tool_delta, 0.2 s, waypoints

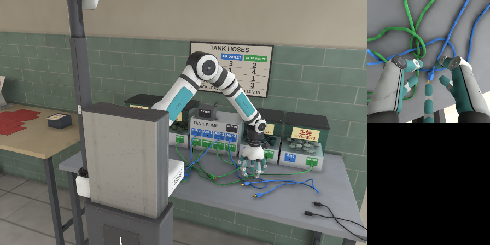R 343 694 1231, 0 100 0, -31 0 -95, 51, tips 0 -34 146, 31 -10 146, 19 27 147, -20 27 146, -32 -10 146. Base. Camera 751, 1 34 94, 100 -2 0

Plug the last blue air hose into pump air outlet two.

R495500501500500505501t500500500i501500500m500501500r500501500l499500500 B500500500
